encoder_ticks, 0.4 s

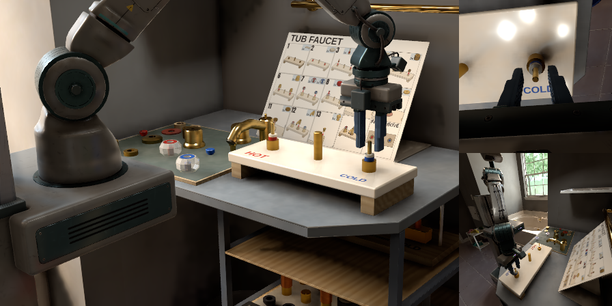R joints 27 40 -8 93 8 46 -38, 532 -299 117, 2 1 -100, -2 -100 -1, 32. Torso joints 567. Base. Camera -557 -961 496, 69 66 -30, 68 -73 -4
2358,2507,1958,3107,2145,2574,1614,32,567,0,0,2048

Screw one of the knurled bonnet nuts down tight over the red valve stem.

2301,2431,1980,3153,2114,2602,1606,49,567,0,0,2048
